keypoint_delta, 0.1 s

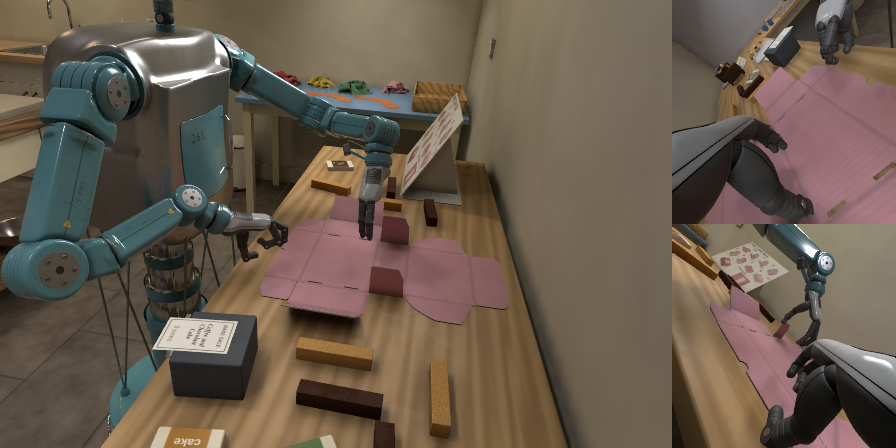R -124 542 893, 36 93 11, 89 -38 27, 28, tips 16 17 107, 16 77 107, 6 43 74. L 103 499 982, 6 100 8, 17 -9 98, 77, tips 15 -3 124, 21 -91 125, 4 -98 125. Base. Camera 576, 2 46 89, 100 -5 0

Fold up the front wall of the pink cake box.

R500500500t500500500i500499500m500500500 L528468508510494502513502522t500494500i500506500m500505500
